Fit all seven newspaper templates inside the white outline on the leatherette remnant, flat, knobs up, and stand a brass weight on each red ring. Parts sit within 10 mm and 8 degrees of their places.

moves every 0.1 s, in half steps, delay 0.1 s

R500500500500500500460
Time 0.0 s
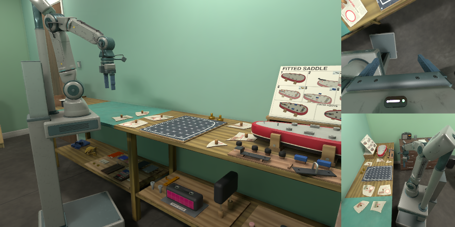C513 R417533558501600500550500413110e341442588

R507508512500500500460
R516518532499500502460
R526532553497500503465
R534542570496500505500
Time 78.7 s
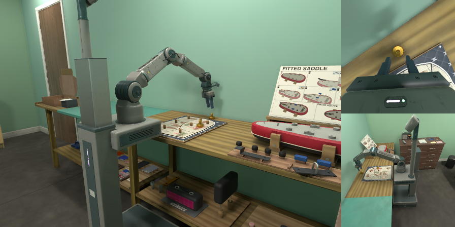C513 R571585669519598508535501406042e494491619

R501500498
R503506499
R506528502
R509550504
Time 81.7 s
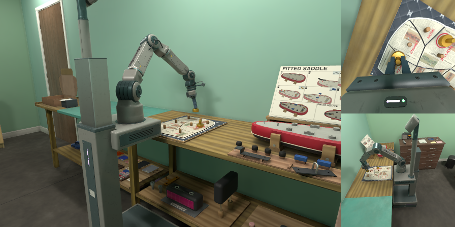C513 R539581649520598497480501402016e466470617

R400498440498538499500
R399500442500538500500
R400500440499538502500
R400500440499538502500
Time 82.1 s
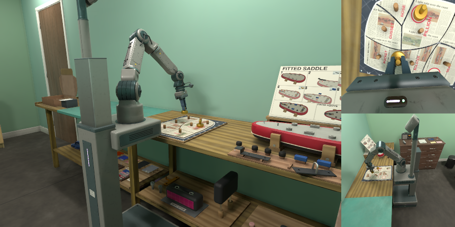C513 R518581637519598492454501411016e450463613

R401498443500538500500
R401500443500538500500
R401504443499538502500
R406516447499538502500
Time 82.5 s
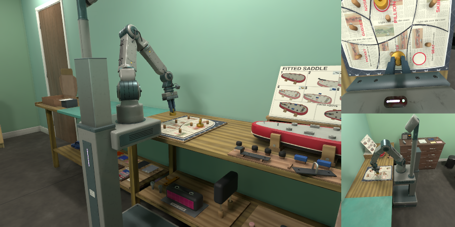C513 R498581624516598487431501427016e437458606

R415532453499536502500
R441546466500528500500
R473552483500516500500
R495542494
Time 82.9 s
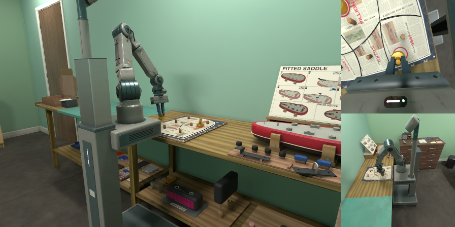C513 R481588615511598483415501447016e429457605

R501520498499502502500
hold
R499498502
hold
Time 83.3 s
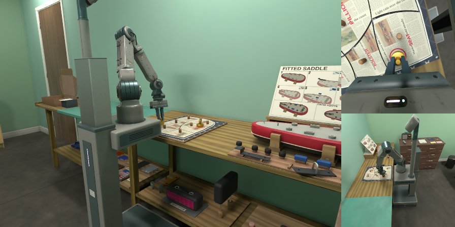C513 R480593614510598483414500450016e431460609

R502502501
R502504501
R502508501
R500510500
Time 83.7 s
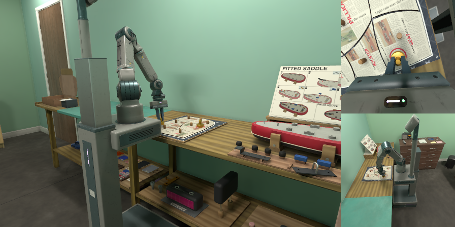C513 R480594614510598483414500449016e431461610

R500510500
R500508500
R500506500500500500526
hold
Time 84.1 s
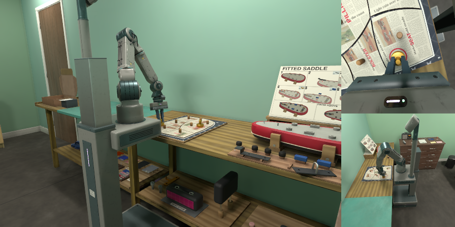C513 R480596614510598483414500449016e433462612

hold
hold
hold
hold
R500480500
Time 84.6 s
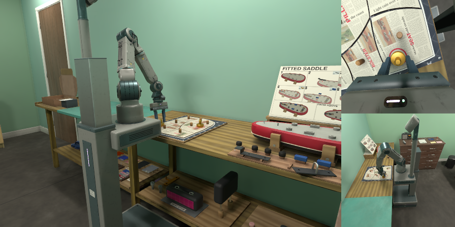C513 R480597614510598482414500449042e433462612

R500456500
R500430500
R500416500
R500408500
